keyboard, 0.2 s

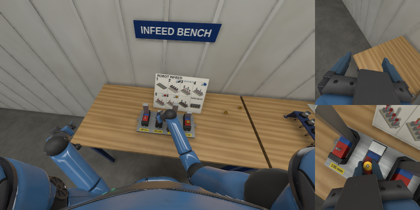R 14 767 456, -26 87 42, 85 1 52, 27. L -517 586 274, -56 60 57, 68 -5 73, 94. Base. Camera 851, 0 80 61, 100 0 0

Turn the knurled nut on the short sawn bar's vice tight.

R> e19 x27
